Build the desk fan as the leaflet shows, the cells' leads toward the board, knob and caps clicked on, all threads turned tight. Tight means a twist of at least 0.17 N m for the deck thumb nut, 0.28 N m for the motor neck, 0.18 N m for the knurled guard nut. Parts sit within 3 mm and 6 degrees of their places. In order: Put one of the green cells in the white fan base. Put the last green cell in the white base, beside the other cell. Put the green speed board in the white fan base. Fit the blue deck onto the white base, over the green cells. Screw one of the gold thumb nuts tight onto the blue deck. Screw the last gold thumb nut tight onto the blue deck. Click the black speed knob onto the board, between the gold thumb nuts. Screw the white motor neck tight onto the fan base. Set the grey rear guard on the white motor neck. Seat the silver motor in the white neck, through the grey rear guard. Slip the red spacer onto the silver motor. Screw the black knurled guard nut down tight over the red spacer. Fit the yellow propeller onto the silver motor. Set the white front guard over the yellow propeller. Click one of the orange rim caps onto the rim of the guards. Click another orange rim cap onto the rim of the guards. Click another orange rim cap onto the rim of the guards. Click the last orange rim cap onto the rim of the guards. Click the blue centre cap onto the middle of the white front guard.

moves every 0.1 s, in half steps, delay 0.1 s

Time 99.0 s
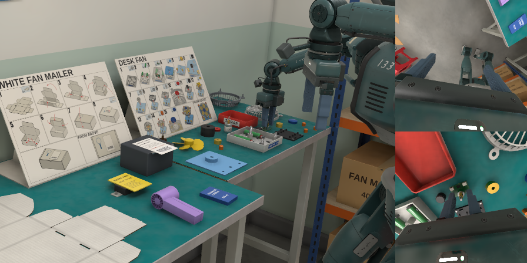C519 R576670760500600500572500569026e637582733 L563591533500600501497499600110e617537480

hold
hold
hold
hold
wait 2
R500490500
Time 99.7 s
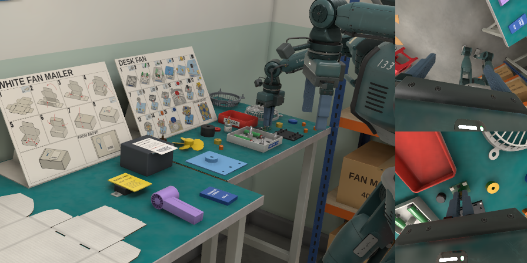C519 R575669760500600500572500569007e638582733 L563591533500600501497499600110e617537480

R499474496
R494448473e525504494
R486430446e530504495
R479436416e524500497
R478454392e512500497
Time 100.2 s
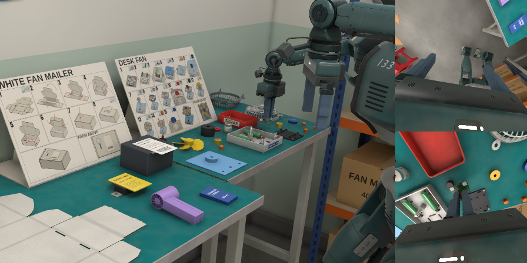C519 R573656749499600500572500569007e644582732 L563591533500600500497500600110e617536479

R477476378e498500500
R480496373e488498503
R488518384e478500503
R499534402
R505536431
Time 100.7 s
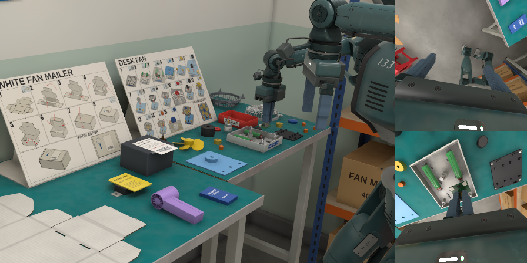C519 R569655720500600501572500569007e642582732 L563591533500600500497500600110e617536479

R507530457
R506516480
R503506493
hold
hold
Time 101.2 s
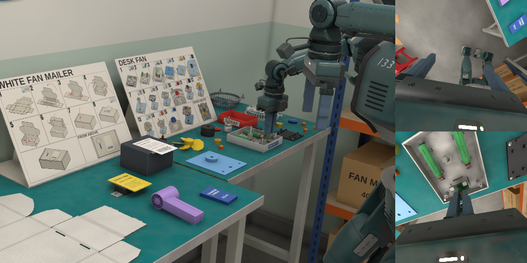C519 R571660712500600500572500569007e639581733 L563591533500600501497499600110e617536479

hold
R498504502502500502500
R497508505504500501500
R498508502502500502500
R500508500
R500510500
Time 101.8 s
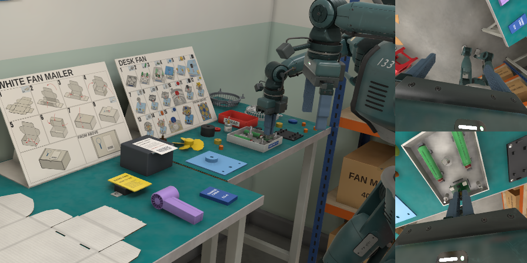C519 R570662713499600501572500569007e638581733 L563591533500600501497499600110e617536479

R500510500
R500510500
R500510500
R500510500
R500510500
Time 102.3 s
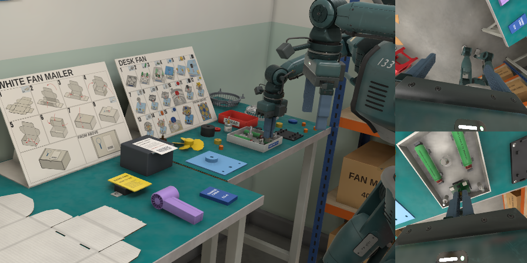C519 R570665713499600501572500569007e637581733 L563591533500600501497499600110e617536479

R500510500
R500510500
R500508500
R500506502
R500506502
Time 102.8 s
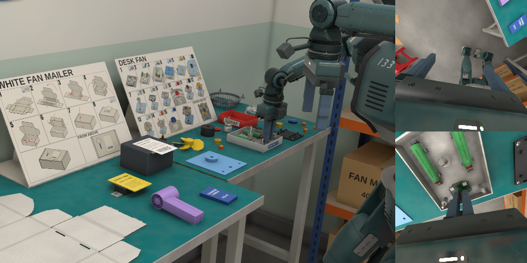C519 R570667713499600501572500569007e636581733 L563591533500600501497499600110e617536479

R500508500
R500500500
hold
hold
hold
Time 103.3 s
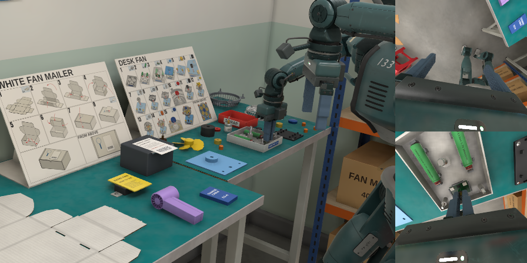C519 R570667713499600501572500569007e636581733 L563591533500600501497499600110e617536479

hold
hold
R500500500500500500510
R500500500500500500508
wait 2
R500496500
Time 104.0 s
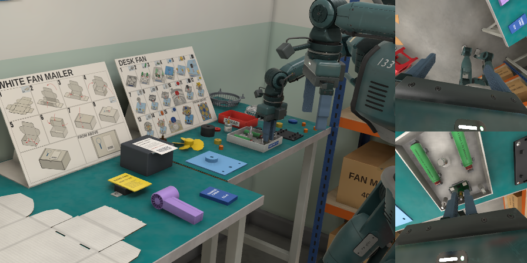C519 R570667713499600501572500569015e636581733 L563591533500600501497499600110e617536479

R500478500
R498456498500502500500
R483442487500512500500
R465440471500526500540
R442450451500542500500
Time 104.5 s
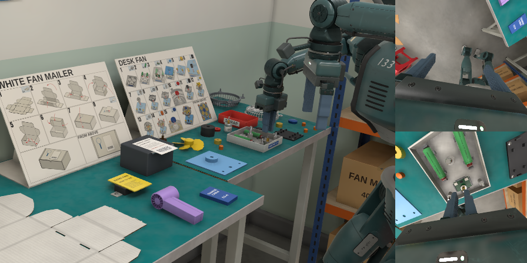C519 R567656710499600501579500562017e636581733 L563591533500600500497499600110e617536479

R423466439500558500500
R413488433500566500500
R413506429498572500500
R415522429498574500500
R417534432500574502500e388504466
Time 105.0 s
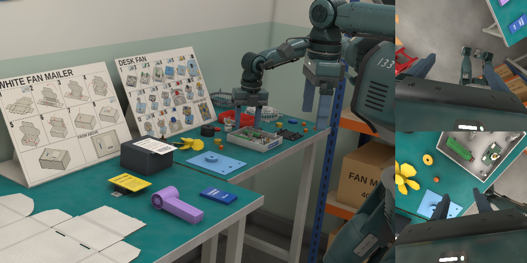C519 R547653693500600501599500511055e613581732 L563591533500600500497500600110e617536479

R419540432500574502500e396508458
R422540433500572502500e403514450
R431538439500560502500e419518450
R442530449498546502500e437512457
R457522464498532502500
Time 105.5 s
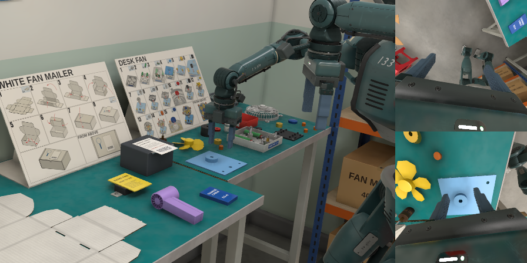C519 R526663675501600501587500451055e585585719 L563591533500600500497500600110e617535479

R470510476500518502500
R485504487500508502500
hold
hold
hold
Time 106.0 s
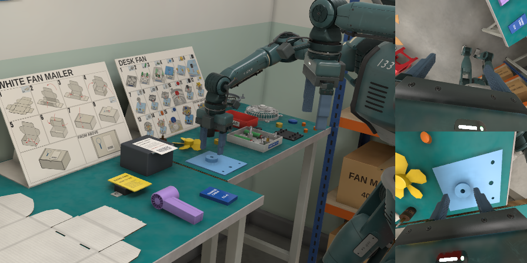C519 R521665670500600500580500440055e578586714 L563591533500600501497499600110e617536480

hold
R502516498
R502532498
R502536498
R502528498
R502516498
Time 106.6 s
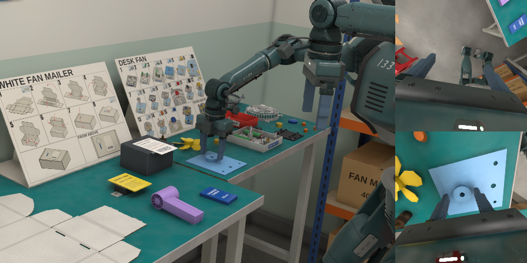C519 R521670670500600500580500440055e577588713 L563591533500600501497499600110e617536480

R500504498
hold
R500500498500500500460
R500500500500500500460
R500500500500500500460
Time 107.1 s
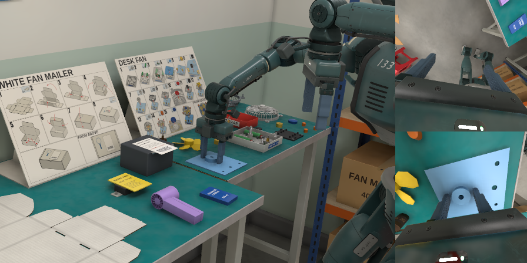C519 R521673670500600500580500440043e577589712 L563591533500600501497499600110e617536480

R500500500500500500460
R500500500500500500490
R500500500500500500490
R500500500500500500490
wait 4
R500488500
R503474503
R514452515
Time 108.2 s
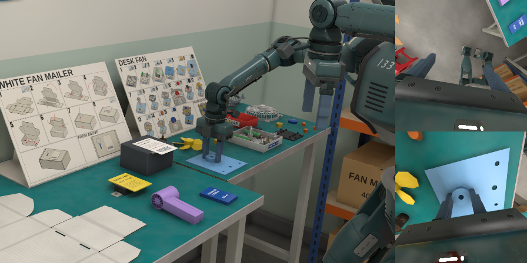C519 R521672670500600500580500440037e577589713 L563591533500600501497499600110e617536480

R530436534
R552440558
R568452577500500498500
R578466583
R582474584
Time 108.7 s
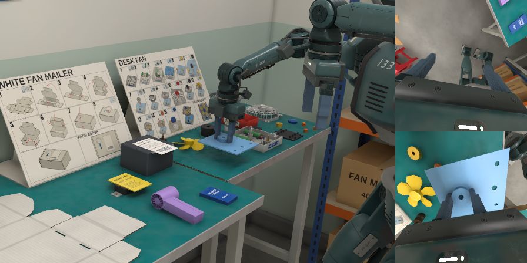C519 R534657684500600500580501440037e597583727 L563591533500600501497499600110e617536480

R582482584
R585486586
R584492584
R582496582
R574506576
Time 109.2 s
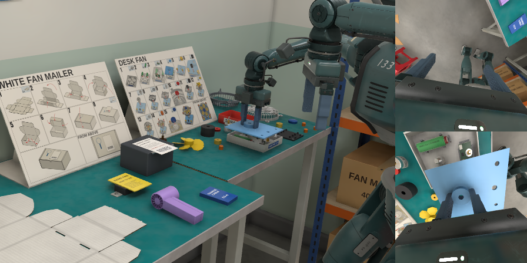C519 R557653708500600500580501440037e629582734 L563591533500600501497499600110e617536479

R563514564
R545516547500500498500
R529514530
R514508515500500500500
hold
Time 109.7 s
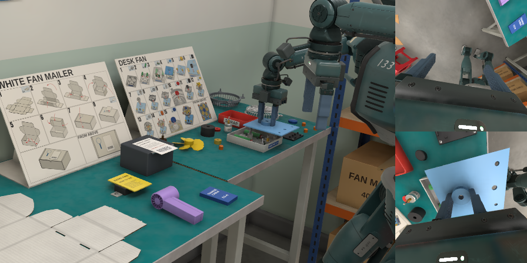C519 R569656721500600500580500440037e641581733 L563591533500600501497499600110e617536480

hold
hold
R482500502
R464502506
R456502506
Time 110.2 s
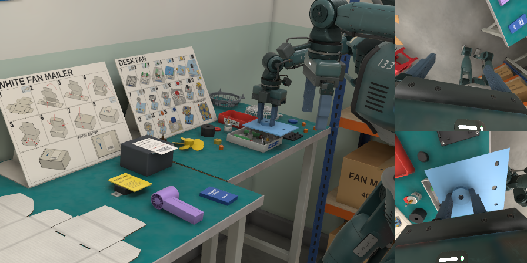C519 R567656722500600500580500440037e640581733 L563591533500600501497499600110e617536480

R456502506502500500500
R457502508
R462502506
R478504503
R492506502
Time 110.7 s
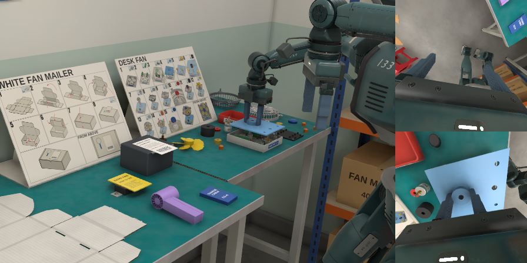C519 R556657723501600501580500440037e628581734 L563591533500600500497500600110e617536480

hold
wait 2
R500502500
R500506500
R502510500
R502510500
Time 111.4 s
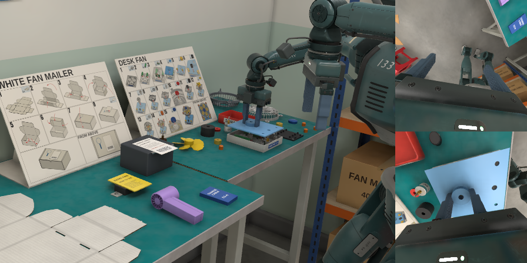C519 R556658724500600501580500440037e627582733 L563591533500600501497499600110e617536480

R500496500
hold
hold
hold
hold
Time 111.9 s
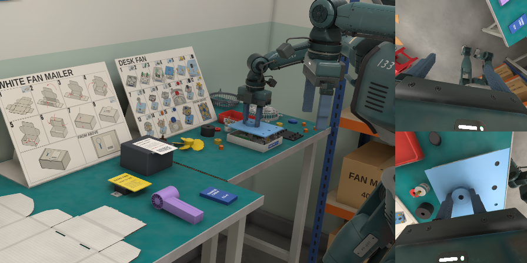C519 R556658724500600501580500440037e627581733 L563591533500600501497499600110e617536480

hold
R500490500
R502482502
R513484505
R525494513
R533500517
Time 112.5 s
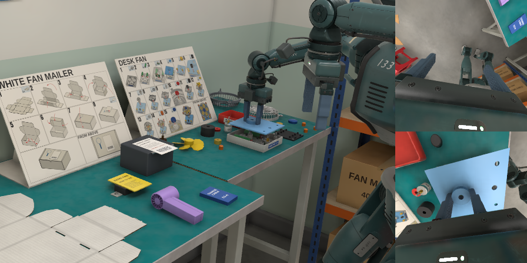C519 R557656724500600501580500440037e629581734 L563591533500600501497499600110e617536480

R534500517
R530498514
R525500511
R514500507
R505500503
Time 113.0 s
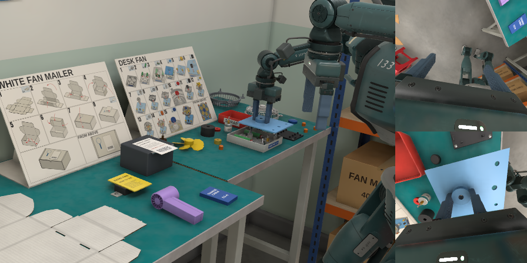C519 R565656728500600501580501440037e637580733 L563591533500600501497499600110e617536480

hold
hold
R481502490
R461504480
R454504475
R458504477
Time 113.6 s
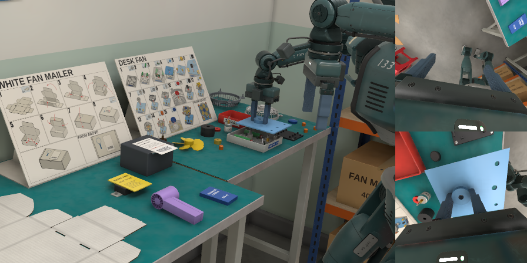C519 R562656727500600501580500440037e633580733 L563591533500600500497499600110e617536480

R475504487
R491504496
hold
hold
R500500500
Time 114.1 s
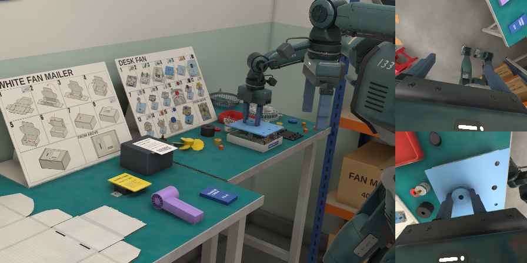C519 R556658723500600501580500440037e627581733 L563591533500600501497499600110e617536480

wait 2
R500504500
R500508500
R500510500
R500512500
R500512500
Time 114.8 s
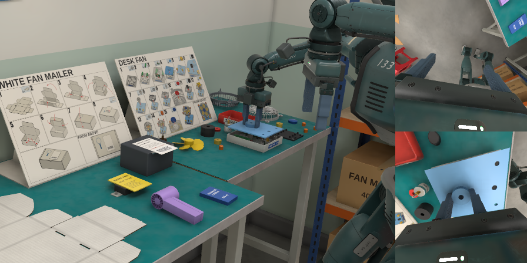C519 R556659723500600501580500440037e627581733 L563591533500600501497499600110e617536480

R500510500
R500510500
R500510500
R500510500
R500510500
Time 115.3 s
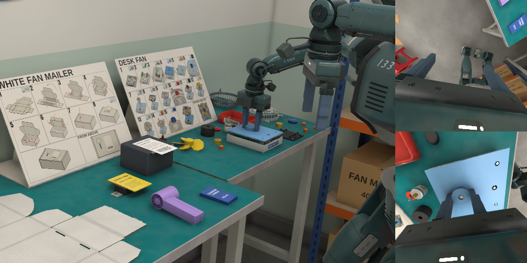C519 R556663723500600501580500440037e626582733 L563591533500600501497499600110e617536480

R500510500
R500510500
R500508500
R500506500
R500506500
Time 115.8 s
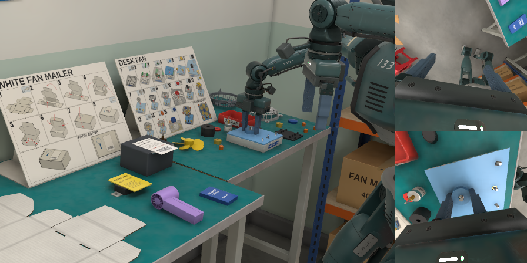C519 R556665723500600501580500440037e625582733 L563591533500600501497499600110e617536480

R500498500
hold
hold
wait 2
R500500500
R500500500500500500513
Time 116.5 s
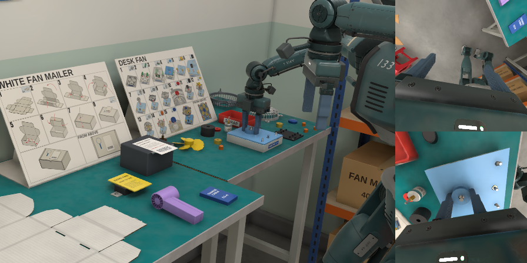C519 R556665723500600501580500440037e625582733 L563591533500600501497499600110e617536480

hold
hold
hold
R500494498
R500480498
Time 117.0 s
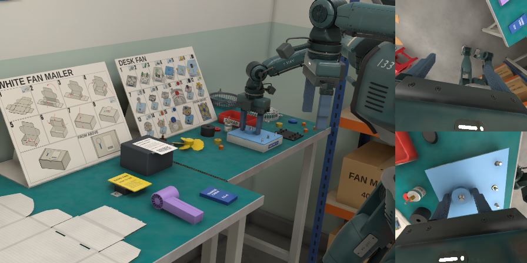C519 R556665723500600501580500440050e625582733 L563591533500600501497499600110e617536480

R493466497500500500489
R474454492500498500500
R446460479500494500500
R417484467500492500500
R404512464498494500500
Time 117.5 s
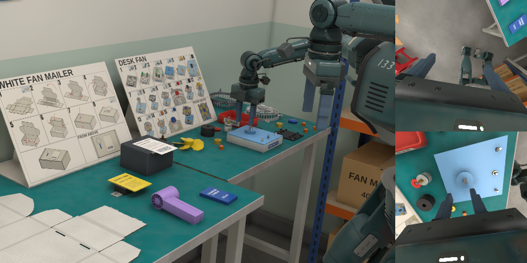C519 R545656719500600501582501443039e616583732 L563591533500600501497499600110e617536480

R413536468498494500500
R431544476
R454540486
R472528492
R487512499
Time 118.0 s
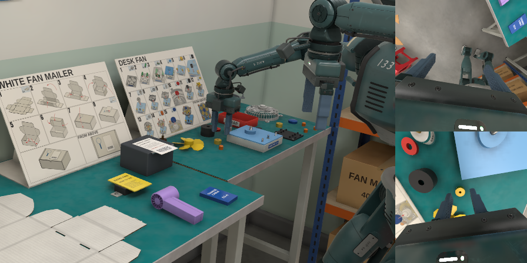C519 R529665713500600500584500446039e600587727 L563591533500600500497500600110e617536480

R498504500500498500500
hold
R500500500
R500506500
R500520498
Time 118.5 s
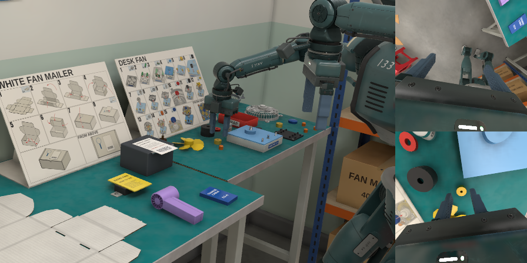C519 R528666713500600500584500446039e598588727 L563591533500600501497499600110e617536480

R500532498
R500534498
R500526498
R498512498
hold
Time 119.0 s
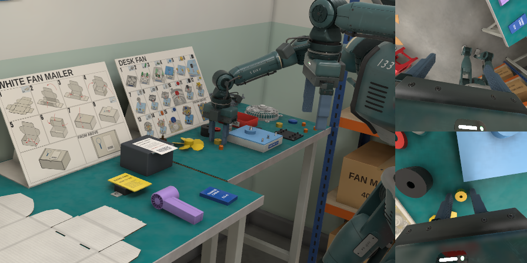C519 R527673712500600500584500446039e596590726 L563591533500600501497499600110e617536480

R500500500
R502500500500500502460e500490502
Re502492502
R500498500
hold
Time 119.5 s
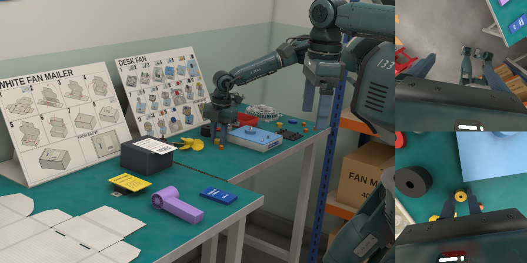C519 R527673712499600500584500446023e596589726 L563591533500600500497499600110e617536480

hold
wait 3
R500490500
R502474502500496500500
R517450504500478500500
R539432510500456498500
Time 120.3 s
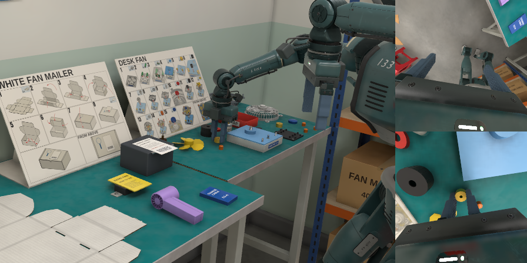C519 R528669713499600500586501449022e599587727 L563591533500600501497499600110e617536479

R565432516500438498500
R585444522500428498500
R599466523500422498500
R605484522500422498500
R605498520500422498500e602486506
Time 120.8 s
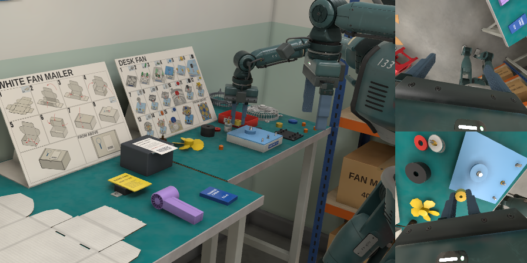C519 R546655717499600501600501503022e618582733 L563591533500600501497499600110e617536479

R604506518498424498500e602488500
R594514516498436498500e587490493
R577520516500450498500e570490491
R554520513500466498500
R535516511500480498500
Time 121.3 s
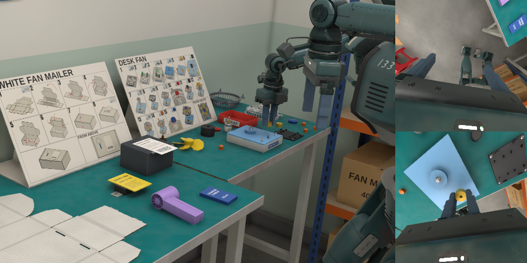C519 R572657722499600500579500562022e643579732 L563591533500600501497499600110e617536480

R518510506
R506504501500498500500
hold
hold
hold
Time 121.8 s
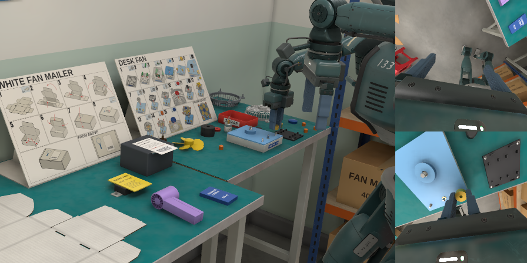C519 R577660724500600500573500569022e647578731 L563591533500600501497499600110e617536480

R502500498
R503502495
R503502493
R502502491
R504502491
R504502491
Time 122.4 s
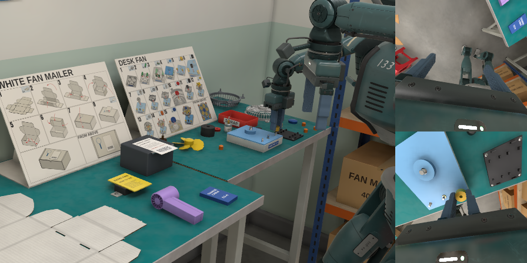C519 R578660722500600500573500569022e647577731 L563591533500600501497499600110e617536480

R503504495
R500506500
R500508500
R500508500
R500508500
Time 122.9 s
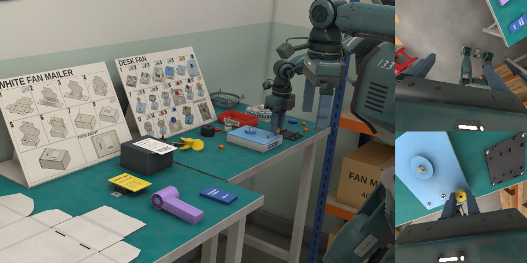C519 R578662721500600500573500568022e647577731 L563591533500600501497499600110e617537480

R500508500
R500508500
R500508500
R500506500
R500500500
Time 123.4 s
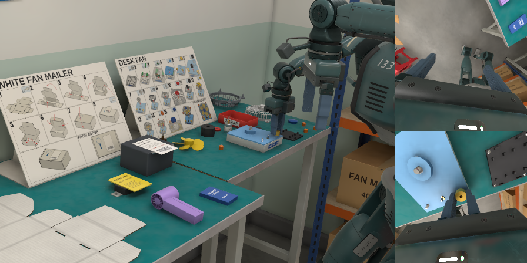C519 R578664721500600500573500568022e646577732 L563591533500600501497499600110e617536480

hold
hold
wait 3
R500500500502548500500
R498500500502598500500
R498500500502616500500e496504501
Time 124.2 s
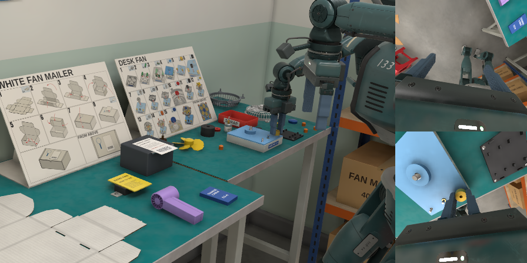C519 R578664721500600500588500548022e646577732 L563591533500600501497499600110e617537480

R498500500502618500500
R498500500502618500500
R498500500502618500500e502506502
R498500500502616500500
R498500500502618502500
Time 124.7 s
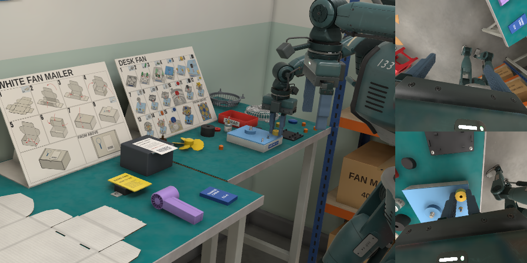C519 R578664721500600500582500443022e646578732 L563591533500600500497500600110e617536480

R498500500504618501500e504504501
R498500500504618499500
R498500500502616502500
R500500500502618502500
R500500500502618502500e506506501
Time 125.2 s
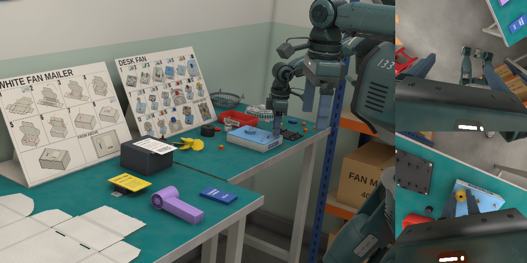C519 R578664721501600500485500401022e646579732 L563591533500600501497499600110e617536480

R500500500502618502500
R500500500504616501500
R500500500504616499500e500504502
R500500500502618500500
R500500500502620502500
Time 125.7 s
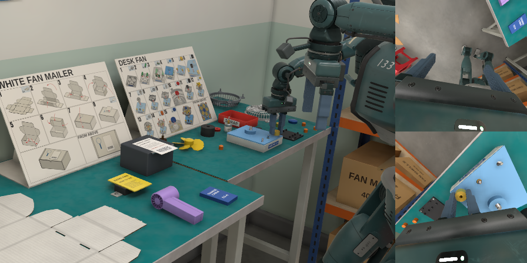C519 R578664722500600500405500469022e647580732 L563591533500600501497499600110e617536480

R500500500502618502500e502504502
R500500500502618500500
R500500500502618502500
R500500500502608502500e504504501
R500500500502568500500
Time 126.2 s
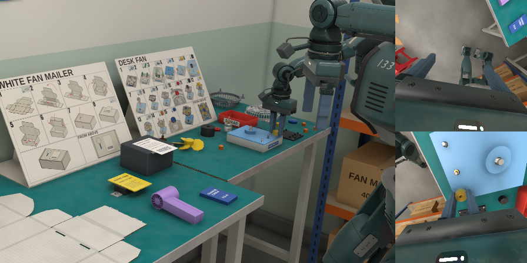C519 R578664721501600500430500571022e647580731 L563591533500600501497499600110e617537480

R500500500500524500500
hold
hold
R500500500500500502510
R500500500500502502509
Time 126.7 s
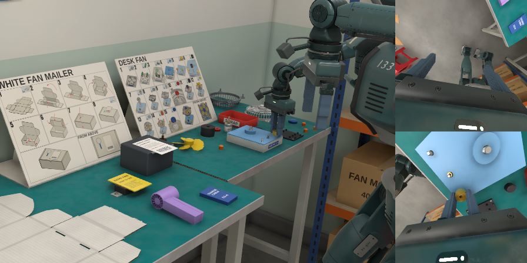C519 R578664721501600500446500584022e647581731 L563591533500600501497499600110e617537480

hold
R500502500
R500502500500474498500
R500502498500428498500
R498502498500398500500e498498502
